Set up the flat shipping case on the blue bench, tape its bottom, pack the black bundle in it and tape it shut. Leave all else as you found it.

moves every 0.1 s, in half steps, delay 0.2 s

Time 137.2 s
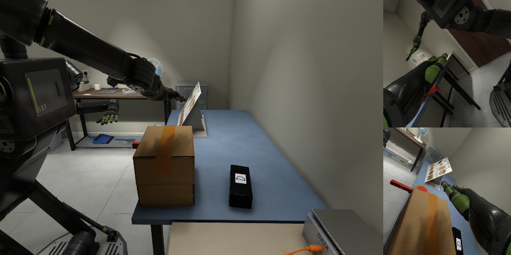C522 R476552412508596526527473592030t562600576i526640601m504651605r483639603l461620589e414478338 L386605508519581444483559579028t556396574i526360601m504347602r482355597l461380589e313575518

R499486494507506505500t496502499i500501499 L530478491501498506500
R498472489516514513500e489510468 L570452480503496517500
R498462487522520516500e485516455 L594436472506494523500
R498462486523520518500i500501499e483518455 L598432470506494525500
R496462485525520519500i500501499e483522457 L597434470505490527500
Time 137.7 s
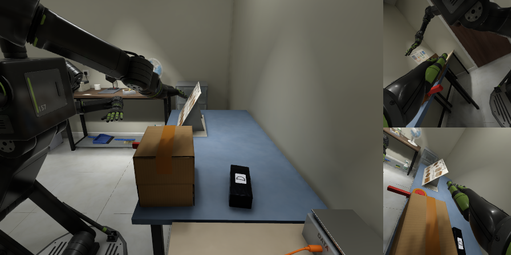C522 R476547411503594535538467586029t555604575i527642599m504653602r482645597l461620589e412479333 L398597504512583446475555580028t556396574i526360601m504347602r482355597l461380589e322575526

R495464485525522519500i500501499e480526452 L595438470507486532500
R493464481525522519500i500501499e478528452 L591442467510484536500
R492466476525522519500i500501499e476530451 L589446465513480543500
R490470476525522519500e473528455 L585450464513476545500
R490474476523520518500i500500499 L579454465513476541500
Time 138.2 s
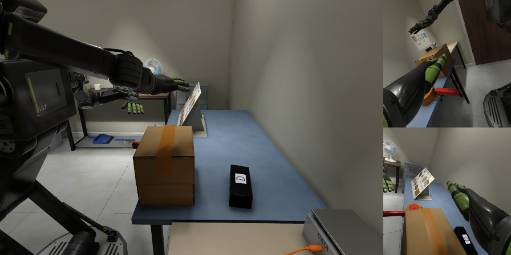C522 R475537408497583556561458567030t555604575i527644597m504653602r482645597l461620589e406486320 L424581496489587453450537579028t556396574i526360601m504347602r482355597l461380589e348564547

R490478478522518516500 L567462467514474537500
R491484480518516513500 L551472472513472531500
R491490482516514513500i500500499 L541480477512470524500e549458509
R489492482516514513500i500499500 L540482479514470523500e554506491
R489492480516514511500 L543482475516468525500e567540477
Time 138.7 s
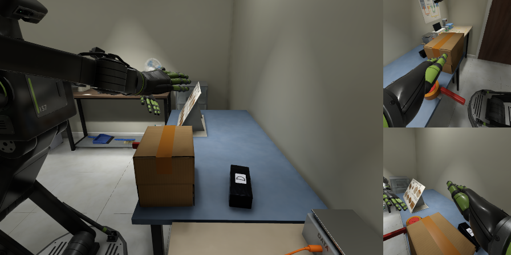C522 R473532403496571571577457547028t555604575i526641601m504653602r482645597l461620589e399491311 L440572489470586458425507566028t556396574i526360601m504347602r482355597l461380589e370542557

R492492478518516513500i501504495 L546480471516464525500e572544470
R490496476520518516500 L546482467516460523500
R488502476522518516500 L543484465515456519500
R486510475522518516500 L535488463512450512500
R488514478520518516500i500503496 L528492464511448506500
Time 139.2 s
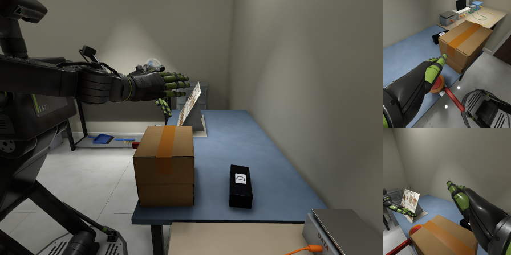C522 R471531398500557582589462526028t555604575i527640601m504653602r482645597l461620589e393498304 L452568480465584458409480537028t556396574i526360601m504347602r482355597l461380589e388550549

R487514480520518516500 L526494466511446504500
R487518480520518516500 L525494464508446501500
R489526480520518516500 L521498463499450496500
R491532482518516513500 L516502466492456488500
R490532486516514511500 L507506473488462486500
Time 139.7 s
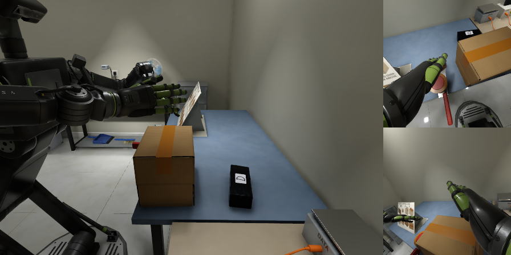C522 R469535393508541591596473503028t555604575i526640601m504653602r482645597l461620589e386512297 L460567470484586451404476489028t556396574i526360601m504347602r482355597l461380589e398553543

R492530490512512510500 L502508476487468483500
R492532490512512510500 L502510476487472482500
R493532491512512510500 L502510476485472481500
R492534490512512510500 L502508474485470483500
R493534491513512508500 L502510474483472483500
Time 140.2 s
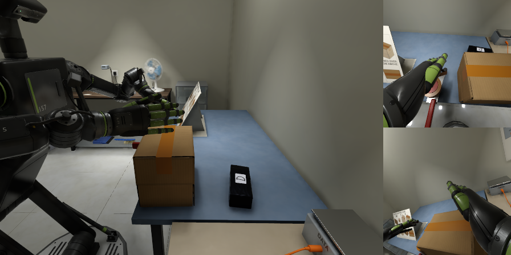C522 R467544390516529594598484488028t555604575i526640601m504653602r482645597l461620589e381530295 L463569462514579440409487462028t556396574i526360601m504347602r482355597l461380589e396560541

R493544491514512511500 L501514472477478482500
R493552495514512511500 L499516471471484481500
R492564497514514511500 L497520471463490479500
R494574499516514513500 L497526471455496478500
R494582497518514513500 L495530469449500477500
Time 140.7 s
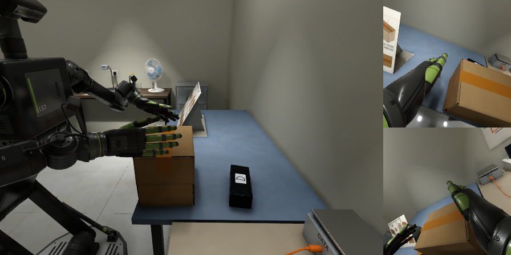C522 R466557387525519595597496475028t555604575i526640601m504653602r482645597l461620589e374547297 L465573454538559428415490448028t556396574i526360601m504347602r482355597l461380589e388573535

R494582497516516513500 L496530467449500477500
R495584495516516513500 L496532467451500477500
R495580495516514513500 L495530469453500478500
R494552497511510508500 L496518479468500484500
R496516501 L497506493
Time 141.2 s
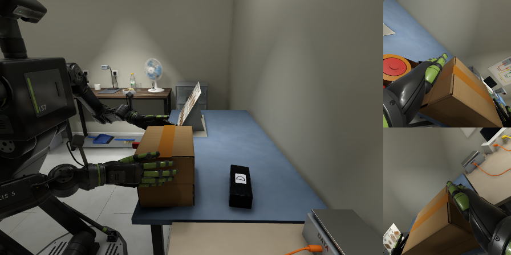C522 R466579386537508593592513462028t555604575i526640601m504653602r482645597l461620589e364570306 L464580444544513411412486454028t556396574i526360601m504347602r482355597l461380589e365590523

hold
hold
R500498502
hold
R500498502
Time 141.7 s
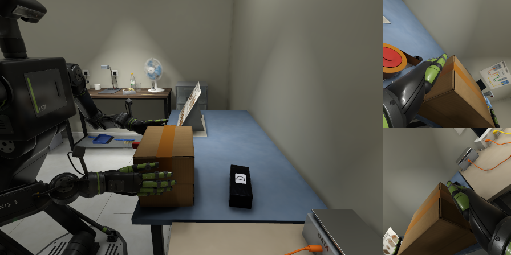C522 R465581386539506592591514461028t555604575i526640601m504653602r482645597l461620589e363573308 L463581443545507411412486455028t556396574i526360601m504347602r482355597l461380589e362592520

R501498504
R501498504
hold
hold
R498498522 L500498478e511508486
R497498540 L501498458
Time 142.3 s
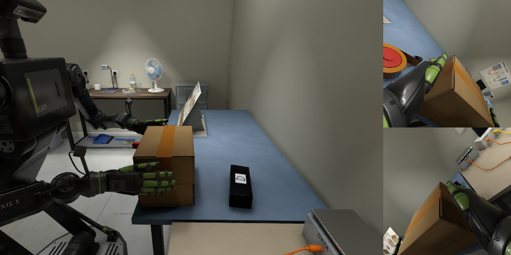C522 R466581386539507592591514461028t555604575i526640601m504653602r482645597l461620589e363573309 L463581443545507411412486455028t556396574i526360601m504347602r482355597l461380589e362592520

R499498542 L503498458
R498498536 L502498466
R497500530 L501500472
R498496524500500502500 L499496480
R499478518501500504500i500501498m500499501 L500478486497502504500i500499498l499498498
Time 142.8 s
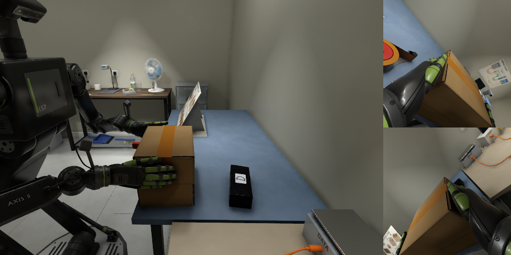C522 R466581395539507592591514460029t555604575i527642599m504653602r482645597l461620589e366579314 L464581434545507411412486454029t556396574i527358599m504347602r482355597l461380589e365596511

R504460515502498511500i500497503m500499502l499502498 L504460489496504510500i500499498l499499498
R510450512501496520500i500500499r500499501l499502497 L510452492498506522500r500500501l499499498e574482521
R516446511501496531500i500496503e578424459 L516450491498506532500i501500499m500501502l499499498e596474521
R519452509502496537500i500499499l499501498e579422467 L520452491498506536500i500503502r501501502e602470509
R521456510502496537500i500496503l499501497e572432482 L522458492498506536500i500503502m500502503e598466499
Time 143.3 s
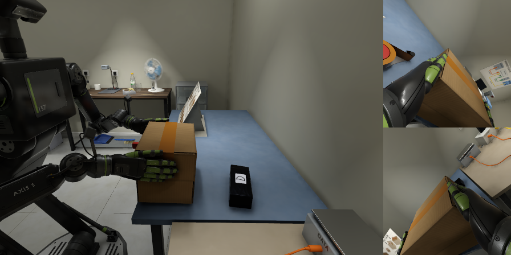C522 R468573396540512591587524458031t555604574i526644597m504654601r482646597l460623586e377569309 L467574433545512412415476453030t555396574i526356596m504345600r482354596l461377586e378594513

R519460509500496536500t500501500i501500498 L522462492498506536500i501503502r501502502l499499497
R519462509500496536500i501500497r501498502l499501497 L522464490498508536500i501501498l499499497
R521468510502498537500l500501497 L522470490498508536500i501500497m500503503
R523472510502498537500t500501500i501499498l500501496 L524476492498506536500m500503503l499498496
R523480508502498537500i501503495l500500497 L527480495497506538500i501497495m500503502l500500501
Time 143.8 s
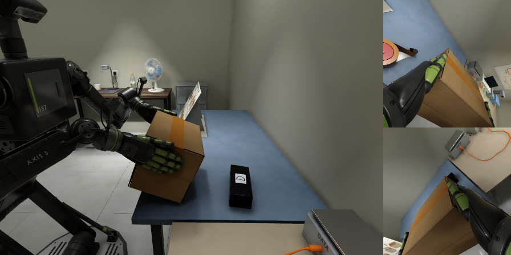C522 R475564396535526590573552457031t557604574i527645595m504655600r482646596l459624584e393555307 L474564432538525411428448454031t555396574i527356596m504345601r483354596l460377585e401585510

R523486508502498535500t499501500i500502498l500500501 L528486493500506536500i500499500m500502502
R525492508504498537500i500501500m500496504r500497504l500502500 L528494493500506536500i500499500m500503503l501502503
R525496508504498537500i500500502l501499504 L528498493498504536500i499500502r500502503
R523500508502500535500t499500501i500499503r500496505 L528504493498504536500i499502504r500503503
R523506508502500535500t501499501i499497504m500495505r500495506e545482534 L528508493500504536500r500502503
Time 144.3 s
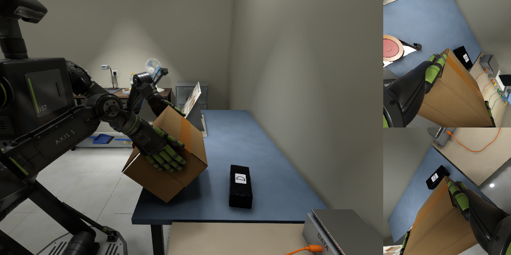C522 R482562396525536590550575456031t555605574i527646592m504655599r482647595l460625582e406550313 L482562432525536410449426457031t555396574i527354593m504346600r483354596l460377585e416576503

R525512508504500537500e543484536 L526514492500504536500m500503504r500501501
R525516506506500538500t502499500i500499502m500496505r501495506l500498502 L526520490498504536500m500504505r500502502
R523524508506500536500t501499500i500499502m500495505 L526528490497504538500i500502502r500506506
R523528510506500536500m500495506l500499501 L524532490497504538500r500502502e529464473
R523534510506500536500t500501500r500495505 L522536490498502536500r500502500e528462480
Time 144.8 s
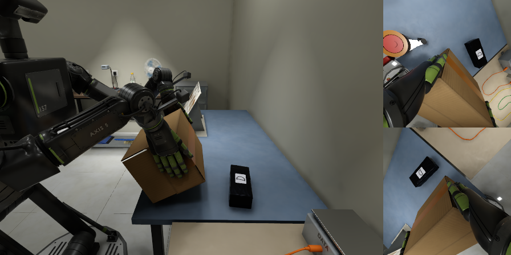C522 R489567395512543590521587456032t556604575i527645595m504655600r482646596l460624584e417546323 L489567431510542410477413457030t555396574i527356596m504346602r482355598l460377585e425567495

R522538512506502536500i499498502m500495506l500499501 L522540490498502536500i500501502e528458480
R520542512506502536500m500494507r500494506 L520544489498500536500r500502500e529456475
R518542511506500534500t498501500i499497503r501494507l500498501 L518544489496500534500i500502502e527454470
R510532512506500521500m501494507r501494507 L510536492496500522500r500499499e516470478
R502520513507502507500t501500500m501494507r501494507l501498501 L499524492i500501501e508490491
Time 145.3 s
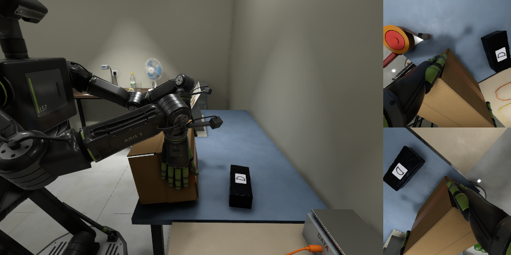C522 R495579394498545589490589455031t556604574i527644595m504655600r482646596l460623584e426544337 L496579431494544410507411456030t556396574i527356596m504347602r482356597l460377585e433555490

R498506512t501500500i500497503m501494507l500501500 L493510491i500502502
R498498512t499500500i500497504r501494507l500501499 Lr500501502
Rl500499502 Lr500500502
Rt499500500r501494506l500499501 Li500503503r500501502
R499494508t501500500r501495505 L495500493r500501501
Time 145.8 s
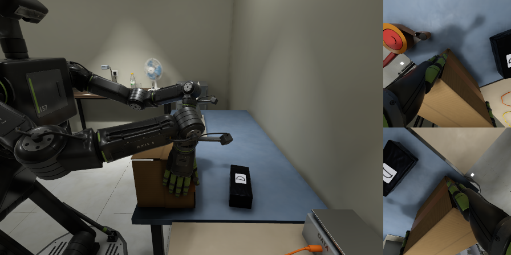C522 R495584394495544590484588456030t555604574i527644596m504654601r482645597l460623584e427545340 L496583431491544410513411456030t556396574i527356596m505346601r482355596l460377585e433554490

R497494491m501495506 L494500509r500500499e500498510
R494496477505502495500r501494506l500501500 L494500525496500497500i500503503r500501501e493502527
R488494478503502482500i500499501m500496504 L487496526497500483500i500503503
R480490488501502470500t501500500i500502498m499501498r500502497 L479492515497500471500i500499499m500499499r500500501
R476486496500500464500m499503496r499505495 L477488506498500465500i500498498m500497497
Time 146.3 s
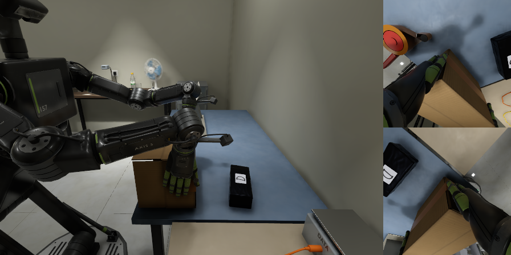C522 R495584391497543590487589457027t556604574i527641599m505649607r483640603l460623585e424546334 L496584434492543410511411456027t556396574i527359599m504349605r482355597l460377585e431556496

R476488496500500464500t499500500m500504495r499505495 L477486504498500463500
R478490496500500465500i500500499m500503497 L477490504498500465500i500499499r500500499
R478492498498500465500 L477492504498500465500r500501500
R478494500498500465500 L477496504498500465500
R477498502500502464500 L477498502498500463500
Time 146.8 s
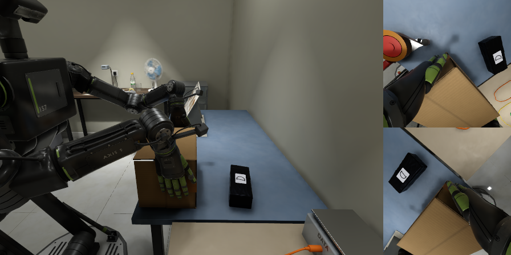C522 R490581390511542590517589457029t555604574i527643597m504653602r482645598l460623585e412552320 L491581436506542410481412458029t556396574i527357597m504347602r483355598l460377585e421566508

R477500502500500464500 L478500500498500465500r500499500
R478500500498500465500e458508470 L478500500498500465500
R480502501498500465500e460506473 L479502503498500465500
R482506501498500463500 L480506501498500463500
R482510501500500464500 L482510501496500463500
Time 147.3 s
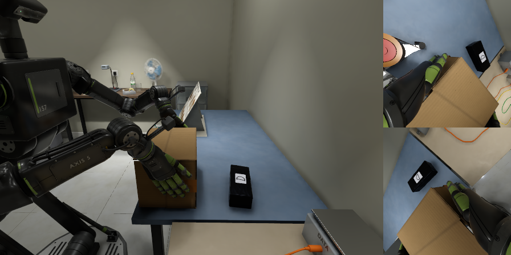C522 R485581390524537590546577456030t555604574i527643597m504653602r482645598l460623585e400555311 L486581436519537409452423458029t556396574i527357597m504347602r482355597l460377585e410574516

R482512501500500465500 L482512501496500465500
R482514501498500465500 L482514501498500465500
R484516501498502463500 L484514501498500465500e449524512
R484518501500500464500 L486516502498498465500e448524507
R485520504500500464500 L486520502498498463500
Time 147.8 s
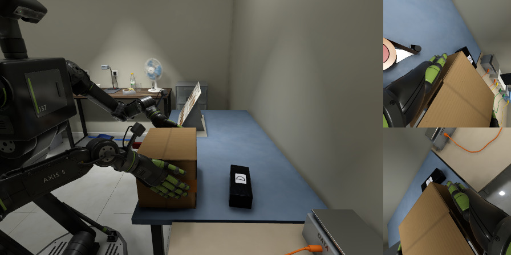C522 R481584390535527590569557455030t555604574i527643597m504653602r482645598l460623585e388562308 L482584436530527409429443460029t556396574i527357597m504347602r483355598l460377585e396582521

R487522502500500465500 L486522500498500463500
R488524500500500465500 L489522502498500465500
R488524500498500463500 L491524503496498465500
R489524504498502465500 L490524500496498465500
R492520511499502473500 L491518494499500473500
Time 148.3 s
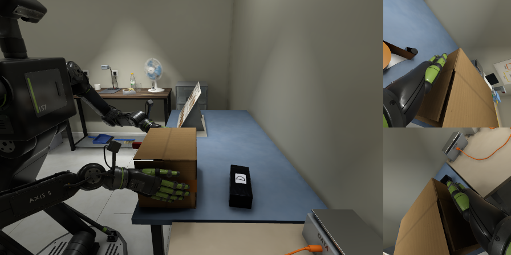C522 R477590390542514590584531456030t555604574i527643597m504653602r482645598l460623585e375576313 L479590436537515408413470460029t556396574i527357597m504347602r483355598l460377585e381590518

R493514517501500482500 L493510485499500482500
R498506526502500490500 L496504475
R499502528 L497500471
R499498520 L499498480
Rt499500500i500499502m500499501 Lr500504504
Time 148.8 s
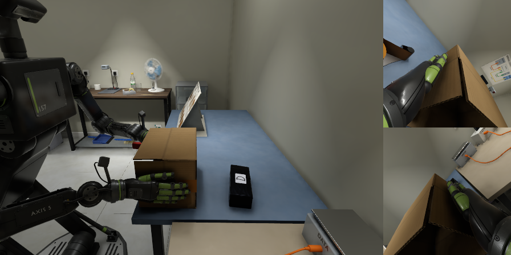C522 R476593395544507589588514455030t555604574i527643596m504654601r482645597l460623585e368587324 L477593432539507408409486460030t556396574i527357596m504346601r483355597l460377585e374596509

Rt499500501i500499502l501497503 L495498491498502500500i500501502r500504504
Rt499500501m500499501 Lm500503503r500503502
Rm500498502r500498502l500498501 Li499502503r499501501
R498494512t499500501l500500499 L497494493r499502502
R498478512501498504500r500498502 L497480493499504506500i499503503
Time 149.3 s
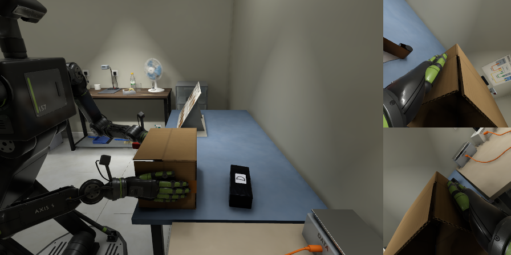C522 R476593395546507589588514454030t555604574i527644596m505655601r482646596l460622586e368587325 L477594431541507409410486459031t556396574i527355595m505345600r483354596l460377585e374597507

R500462510502498511500t500500501m500498502l500501499 L497462491498504510500t500501501i500503503m500503504
R502454511502496523500m500498503r500498503e552446448 L499454492498504522500i500503503m500504504e551476533
R502456511500496533500i500498502m500498503r501498503e567428441 L502456490500504533500m500504505r500502503e567466538
R505462509502496537500m500497503l500499501e565428450 L500462490500506536500t499500501i500503504
R505464509502496537500t501499501e561432464 L500464490499506538500t501501501m500504505r501503503
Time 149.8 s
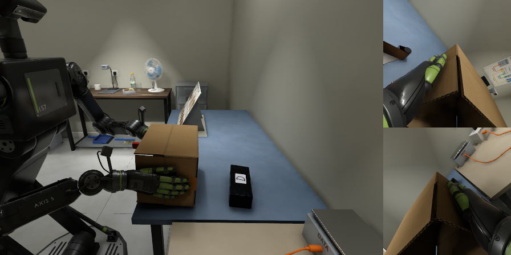C522 R477587395545512589585525454030t555604574i526644596m504655601r482646596l460623584e377578316 L478587432540512409413475458031t555396574i527356595m504345600r482354596l460377585e382593512

R502468511502496537500i501498502 L500468490501506539500i500504504m500505505r501503504
R502470511502496537500m501497503l500499501 L502472490502506537500t500500501i500503504
R502474511502496537500t500499501i501498502m501497504 L500476490500506536500t499500501i500504504m500505505r500503503
R502476511504494537500l500499502 L500478490499506538500t500500501r500501501
R504482511504494537500 L502482490499506538500i500502502m500505505r500502501
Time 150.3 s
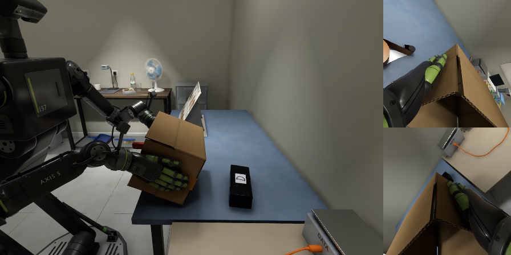C522 R479580395539525588571553453030t556604574i527643597m504654601r482646597l460623584e390564311 L480580431534526410426448457030t555396574i527356596m504346601r482355598l460377585e398584514

R504488511503496539500t500500501i500498502 L504488490497506538500i500503504r500502502
R504492511504496537500t499500500 L504492490497506538500t501501500m500505506
R504494511506496538500t501500500i500498503 L502496490499506538500m500504505r501503503
R502498513506496538500t501500500r501497503l499499501 L502500490499506538500i500502502m500505506r501502503e542472481
R502502513506496538500t501500500i500498502m500496504 L502504490497504538500t500500501r500502503e538474480
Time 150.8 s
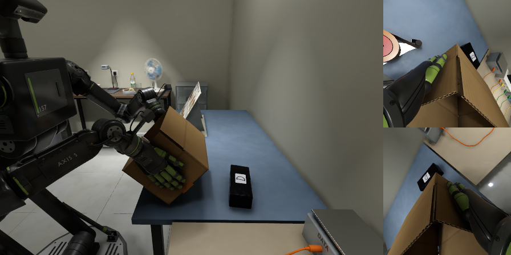C522 R482578395528537589548575454030t554604575i527643597m505654602r482646597l460623585e401558314 L482578431523536410449426457030t555396574i527356597m504346602r482355597l460377585e411577510

R504506513506496536500t501500500r501496504 L504508490497504538500t502501501i500502502r500502502
R504512513506496538500t500500499l500498502 L503512492497504538500t500500501i500504503
R504516513506496538500 L502518490497504538500
R504520513506498536500i501498503r501496505l500498502 L502522490495504538500
R504522511506498536500e533492534 L502524490495504538500i499502503
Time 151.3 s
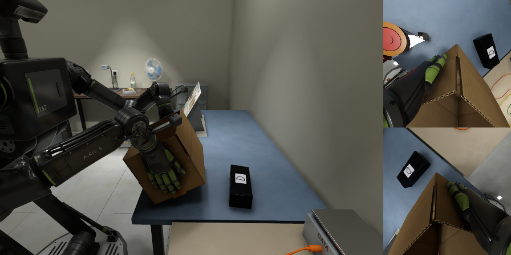C522 R483582395513543589519587455030t556604574i527643597m504654601r482645596l460623585e411555321 L484581431509543410478413456030t556396574i527357597m505347602r483356598l460377585e420571504

R504526513508498536500 L502526490495502538500t501501501i499502502
R504528511508500536500m500495505r501495505 L502530490496502536500i499502503r499502502
R502528513507500532500i500498502l500498503 L500530490497502532500i499504505m499504504
R500522512507500517500 L498524489497502520500
R496516510m500495506r501495505 L495518493i499503504
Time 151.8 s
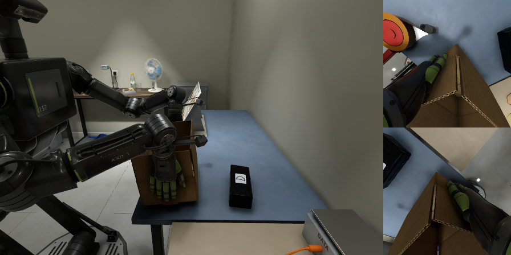C522 R485590395498544590489589456030t556604574i527644597m504654601r482645597l460623585e419554330 L485590431494544410508411455030t557396574i527357596m505347602r482356598l460377585e425567496

R493506493506500501500r501495506 L492508509r500502502
R494492475r501495506l500497503 L493494527494500499500t500500501
R491464468507502493500l500500499 L492464533493500495500t499500500r500499499
R489432472509502485500i500501499m500502498r499502498l500502498 L491432531490500488500i500499498m500498498r500498498
R486412477509502483500i500502498m500504496r499504495l500502497 L488414524489500484500t497499499i501498497m501497497r500498498e497478550
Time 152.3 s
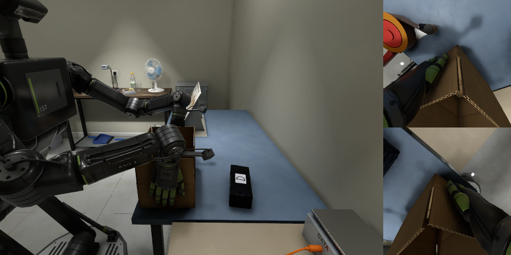C522 R484592391495542591485589458027t556604574i527642599m504649607r483641602l460620588e417554328 L485593435491542410512411457027t557397575i526359600m504350606r482358600l460377585e424567499

R487404482509500483500m500504496 L486408522489500484500t499499499i501497497m501497497e499472551
R489406484511500486500 L488406520490500486500t501500499m500498498e503466543
R491406484512500488500r500501499l500499501 L493406519488500490500t501500500e506462536
R493406483512500492500l500502497 L495408519487500494500i500499499e509460528
R495406483513498494500 L495408519487502496500i500499498e509454528
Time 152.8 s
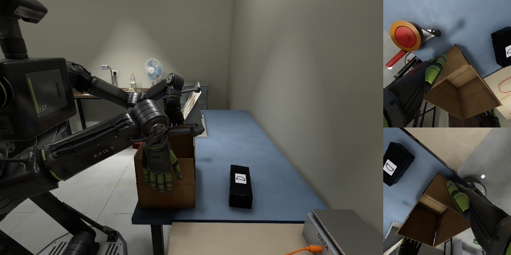C522 R482569386502534594498594466030t556604574i527644597m504653602r482644598l461620588e412548319 L483568441497534406500406466030t556396574i527356597m504347602r482356598l460377585e424560511

R495404483513498496500 L495406517489502496500e510452522
R495412485513500496500 L495412517488500498500t501500500e511454518
R495446491 L496446511492500499500i500499498e506472511
L497482504t499500500
R498496502
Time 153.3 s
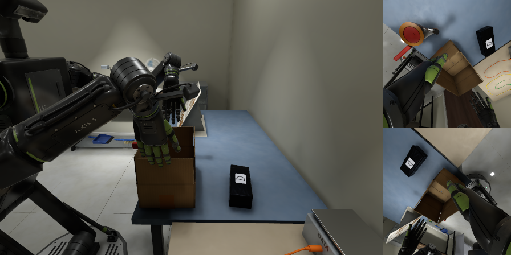C522 R481544381504523597503597477030t556604574i527644597m504653602r482645597l461620589e413541316 L483544445498524403496403477029t557396574i527358599m504347602r482356598l460377585e426549517

Li500498497
hold
hold
L495496503
R496498501
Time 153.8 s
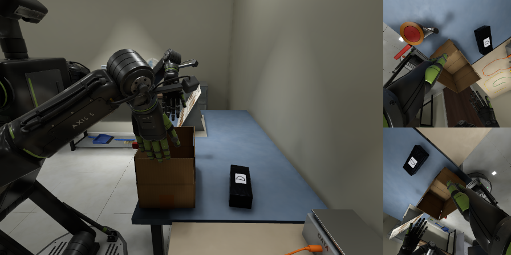C522 R481544381504523597503597477030t556604574i527644597m504653602r482645597l461621588e413541316 L483544445498523403496403477029t555396574i526359600m504347602r482356598l460377585e426549517

hold
Rl499502497
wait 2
Lt503502501i500498498
Lt518518511i499507507m500506506r501502502
Lt522546529i496521517m500519515r502509509l502503504
Lt501573543i495531522m500530518r503518515l505509510
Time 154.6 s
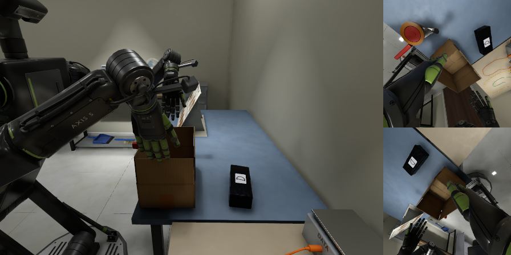C522 R481544381504523597503597477030t556604574i527644597m504653602r482645597l461620588e413541316 L482543445498523403496403477030t557398575i526359600m504347602r482356598l460377585e426549517

Lt458588539i497523514m500532514r504524517l509515514
Lt444570521m500522508r503525514l509514512
L496498501t459540504i499507503m500515504l506509507
Lt478517498m500509502r501511504
Lt491508498
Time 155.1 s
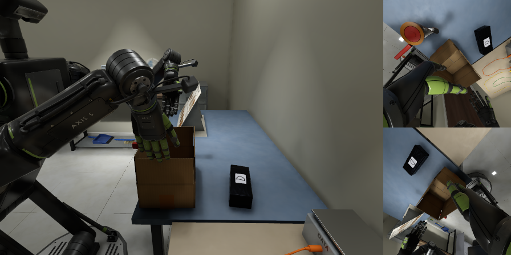C522 R481544381504523597503597477030t556604574i527644597m504653602r482645597l461620588e413541316 L482543445498523403496403477096t530500626i521394624m504386624r487386619l470393600e426549517

Rt503499501i500498502l500500499 Lt495504499
Rt518481512i498490511m500495505r500498502 Lt498502499
Rt521453530i496477520m500479516r502489511l501500500
Rt499425543i495469522m500464520r503479517l505496504
Rt456412539i497478514m500464515r504475517l508491509
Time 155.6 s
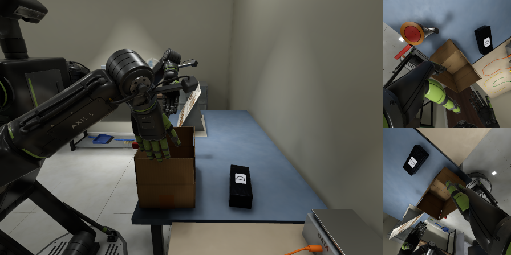C522 R481544381504523597503597477036t568593581i526638604m504650606r482643599l461618591e413541316 L482544445498523403496403477096t516513623i521395624m504393625r488393622l472395602e426549518

Rt445431520i498484508r503474513l509489509
Rt459460503i499492503m500488502
Rt483482497l503495504
Rt490493498
hold
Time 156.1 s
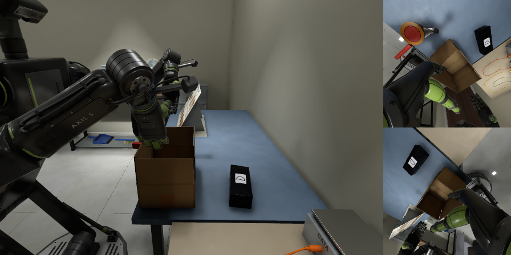C522 R481544381504523597503597477096t523492624i521606624m505608625r487608621l471606601e413541316 L482544445498523403496403477096t515512623i521395624m504393625r488393622l472395602e426549518

hold
L509502520511508496500
L528508548526518488500e510444514
R498498500 L539512568537522484500e513420518
L540514574541522485500e512418512
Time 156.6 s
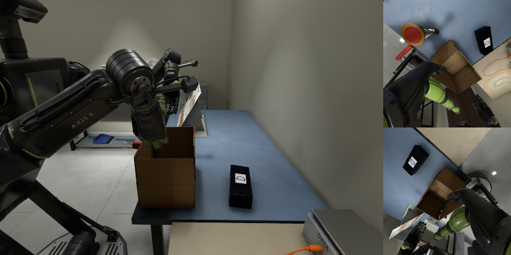C522 R481544381504523597503597477096t515488623i521605624m505606625r487607621l472604602e413541316 L484544448495529404493404472096t515512623i521395624m504393625r488393622l472395602e427544519

L538514572541524485500e512430500
L541514570542524483500
L541514568542522483500
L539514568544522483500
L537516565542524481500
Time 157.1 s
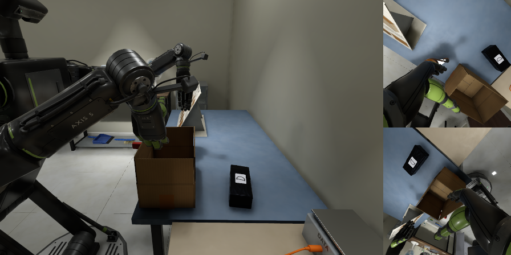C522 R481544381504523597503597477096t515488623i521605624m505606625r487607621l472604602e413541316 L495550469482564425469424442096t515512623i521395624m504394625r488393622l472395602e430527519

L537518565542524481500
L537518567542524483500
L537518565542524483500
L538520563542524483500
L538520563542524481500
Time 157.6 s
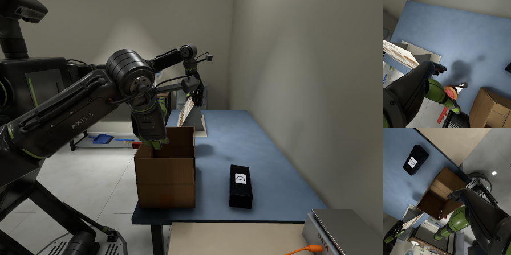C522 R481544381504523597503597477096t515488623i521605624m505606625r487607621l472604602e413541316 L506556489481590461445457428096t515512623i521395624m504394625r488393622l472395602e431522517

L526514547531518485500
L511506520
hold
L498498498500500498500
L496498497
